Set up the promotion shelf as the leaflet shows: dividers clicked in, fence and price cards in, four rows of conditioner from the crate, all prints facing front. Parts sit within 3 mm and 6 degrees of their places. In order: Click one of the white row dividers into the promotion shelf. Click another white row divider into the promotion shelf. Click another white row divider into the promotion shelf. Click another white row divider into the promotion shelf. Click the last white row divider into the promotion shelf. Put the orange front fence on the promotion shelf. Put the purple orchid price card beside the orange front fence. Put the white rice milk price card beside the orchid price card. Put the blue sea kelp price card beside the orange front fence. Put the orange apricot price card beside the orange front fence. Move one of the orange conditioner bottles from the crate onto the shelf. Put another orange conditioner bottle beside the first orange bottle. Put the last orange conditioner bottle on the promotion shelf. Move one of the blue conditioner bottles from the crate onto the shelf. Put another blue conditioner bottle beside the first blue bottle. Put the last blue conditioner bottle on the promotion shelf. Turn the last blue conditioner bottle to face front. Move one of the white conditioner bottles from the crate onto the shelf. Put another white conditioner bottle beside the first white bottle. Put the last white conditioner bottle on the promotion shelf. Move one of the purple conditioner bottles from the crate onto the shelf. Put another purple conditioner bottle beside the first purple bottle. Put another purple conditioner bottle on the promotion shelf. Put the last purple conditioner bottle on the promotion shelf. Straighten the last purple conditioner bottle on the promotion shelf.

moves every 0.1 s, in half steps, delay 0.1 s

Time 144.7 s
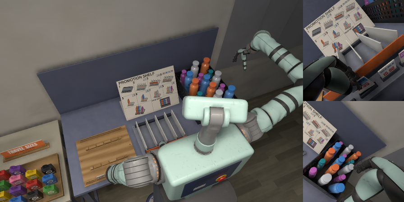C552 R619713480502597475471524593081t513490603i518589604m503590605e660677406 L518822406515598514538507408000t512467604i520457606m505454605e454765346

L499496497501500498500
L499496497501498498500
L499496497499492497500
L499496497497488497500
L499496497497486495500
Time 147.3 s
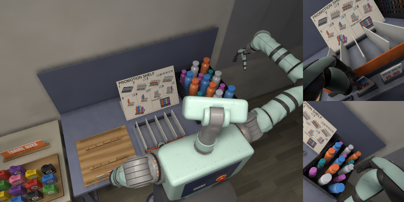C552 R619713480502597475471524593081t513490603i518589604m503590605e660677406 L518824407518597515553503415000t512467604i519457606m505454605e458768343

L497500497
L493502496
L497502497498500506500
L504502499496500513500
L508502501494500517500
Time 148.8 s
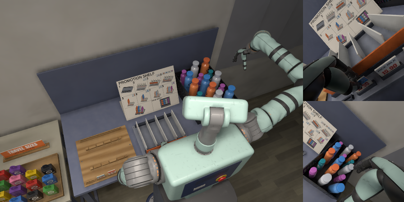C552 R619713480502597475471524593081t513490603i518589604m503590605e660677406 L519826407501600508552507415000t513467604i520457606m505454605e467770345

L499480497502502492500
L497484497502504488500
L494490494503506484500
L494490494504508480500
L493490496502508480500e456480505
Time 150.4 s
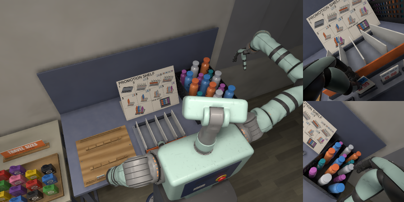C552 R619713480502597475471524593081t513490603i518589604m503590605e660677406 L518821406521597513549501413000t513467604i520457606m505454605e455766343

L499506497
L498504499
L497504501
L497504501
L498504499
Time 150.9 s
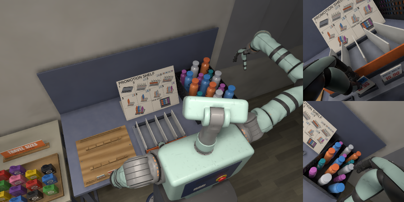C552 R619713480502597475471524593081t513490603i518589604m503590605e660677406 L518823406517597516553505415000t513467604i520457606m505454605e459768342

L497504497
L497504497t501491497i499502498
hold
hold
hold
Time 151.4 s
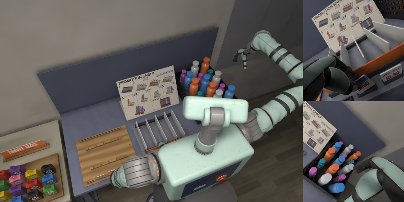C552 R619713480502597475471524593081t513490603i518589604m503590605e660677406 L518823407517597516553505415000t514467604i520457606m505454605e459768342

L497498497
L497496497
L497492497503500499500
L497488495505502497500
L500488494506504496500e484492503
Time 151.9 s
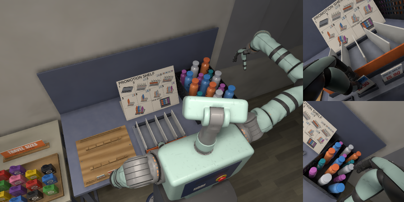C552 R619713480502597475471524593081t513490603i518589604m503590605e660677406 L517823406518597517553505415000t513467604i519457606m505454605e458768342

L500490494506504494500
L500494494506504496500
L499496496t500492498i500502498m500504498
hold
hold
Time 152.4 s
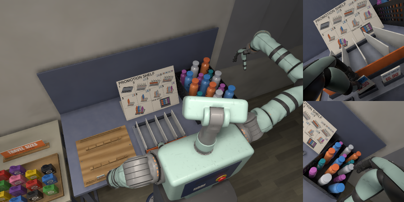C552 R619713480502597475471524593081t513490603i518589604m503590605e660677406 L518821406521595521551507414000t513467604i520457606m505454605e455767342

hold
L498498499496498499500
L498500499492496499500
L500502500489494501500
L499504502490494499500
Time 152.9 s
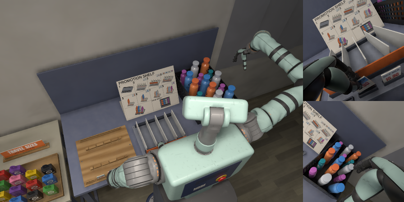C552 R619713480502597475471524593081t513490603i518589604m503590605e660677406 L518821406522596519551505414000t512467605i520457606m506454605e456767342

L499504502
L497504501
L497504501
L497502501
L496504499
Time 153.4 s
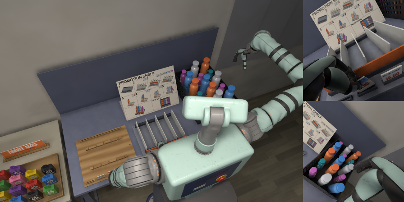C552 R619713480502597475471524593081t513490603i518589604m503590605e660677406 L518823407521597514554500416000t512467605i520457606m506454605e458767342

L497504497
hold
hold
L495498496501504503500
L493498496503508503500
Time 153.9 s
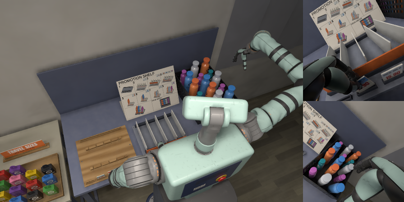C552 R619713480502597475471524593081t513490603i518589604m503590605e660677406 L517824407521597514554500416000t512467605i520457606m506454605e457767342

L499500497500506506500t501491497i500501499
L504502499496502513500
L508504501492500518500e531510514
L510504501492500518500e537510516
L510504503494500517500e532508510
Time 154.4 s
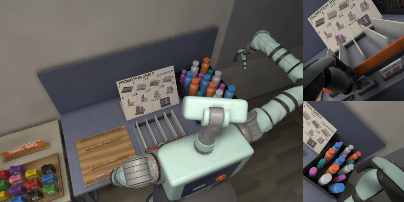C552 R619713480502597475471524593081t513490603i518589604m503590605e660677406 L517825407512599511550503414000t513467605i520457606m506454605e460768344

L506502500496500511500
L503502499498500506500
hold
hold
hold
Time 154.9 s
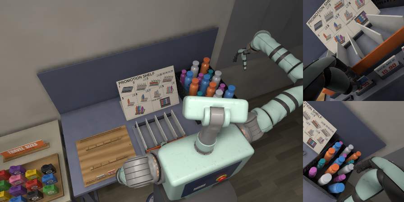C552 R619713480502597475471524593081t513490603i518589604m503590605e660677406 L519827407503600508550505414000t513467605i520457606m506454605e466769346

Lt501493498i500498501m499503499
L499498497t500498499i499500500m500501499
Lt500501500i500499500m500499500
Lt500502500m500499500
Lt500502500i500498500m500498500
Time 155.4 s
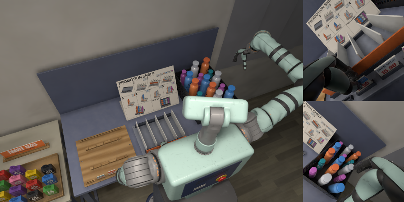C552 R619713480502597475471524593081t513490603i518589604m503590605e660677406 L519827407503600508550505414000t513468605i520456606m506454605e465769346

Lt500502500i500495501m500497500
Lt500505500i501491501m500494500
Lt500506499i501486499
Lt500503499i501489500m500497500
hold
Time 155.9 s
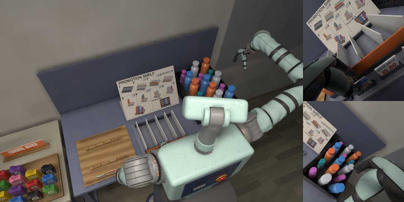C552 R619713480502597475471524593081t513490603i518589604m503590605e660677406 L519827407503600508550505414011t512474605i520452607m506449605e465769346

L499496497t500499500i500499499
L499486497
L499474497
L495456496i500501500
L489444494e490498493
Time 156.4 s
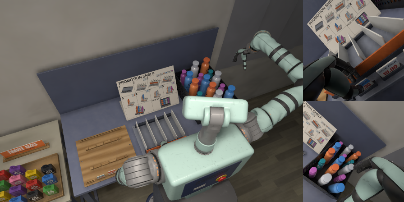C552 R619713480502597475471524593081t513490603i518589604m503590605e660677406 L519825407503600508550505414014t512474604i520447605m506448605e465770345

L472450489e474494489
L452466480499502502500e454488479
L426482468499504502500e430478469
L402492458499506504500e407462462
L391498454499506504500e400448457
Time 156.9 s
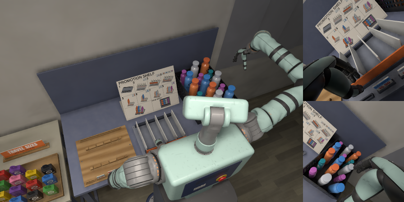C552 R619713480502597475471524593081t513490603i518589604m503590605e660677406 L508813403503600507549505413014t512474604i520448605m506448605e454766340

L389498454501506503500e403434456
L389498454501506503500e409424456
L389498454499506504500e418416455
L389496454e429410454
L389496454499504502500e439406453
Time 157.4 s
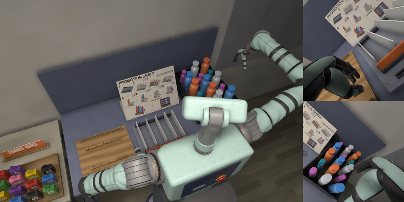C552 R619713480502597475471524593081t513490603i518589604m503590605e660677406 L477813390500600507543507410014t512474604i520448605m506448605e427747327

L387498453499506504500e450406454
L391496454499506504500e462410456
L400496457499506502500e475422460
L414498462499504502500e485438468
L437498473499502502500e492458479
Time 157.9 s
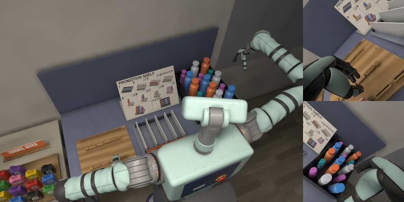C552 R619713480502597475471524593081t513490603i518589604m503590605e660677406 L447813378498600507538507408014t512474604i520448605m506448605e415722314

L463496484500502500500e495474488
L482498490
hold
L500496500
hold
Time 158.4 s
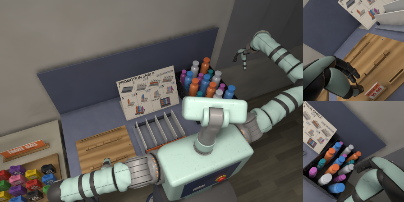C552 R619713480502597475471524593081t513490603i518589604m503590605e660677406 L437813373498600507536507407014t512474604i520448605m506448605e414716311

hold
hold
hold
L502498501
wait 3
L501506498
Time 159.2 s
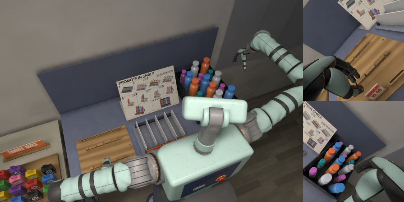C552 R619713480502597475471524593081t513490603i518589604m503590605e660677406 L437813374498600507536507407014t512474604i520448605m506448605e414716311

L501518498
L499534497
L499546497
L501544498
L501538498
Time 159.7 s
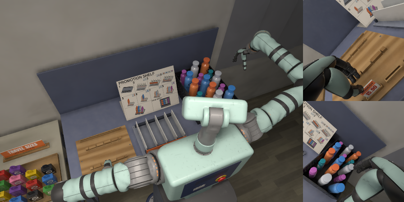C552 R619713480502597475471524593081t513490603i518589604m503590605e660677406 L437820374498600507536507407014t512474604i520448605m506448605e415722312

L499530497
L501520498
L501510498
hold
hold
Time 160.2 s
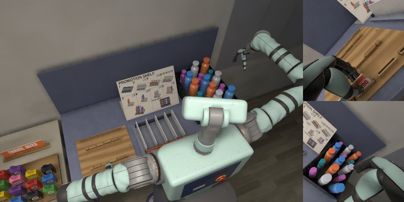C552 R619713480502597475471524593081t513490603i518589604m503590605e660677406 L438828374498600507536507407014t512474604i520448605m506448605e418729313

L498498499
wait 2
Lt500497500i500503500m500502500
Lt500495500i500505500m500504500
Li500505500m500504500
Lt500495500i500506500m500505500
L501498498t500495500i500506500m500505500
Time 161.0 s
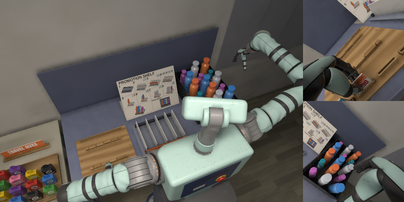C552 R619713480502597475471524593081t513490603i518589604m503590605e660677406 L437828374498600507536507407007t512470604i520452606m506451605e418729313

Li500506500m500505500
L501496498t500499500i500502499m500505500
L501488498t501496498i499503498m500501499e496490505
L501478498t501491497i498504498m499502498
L500460500t501489496
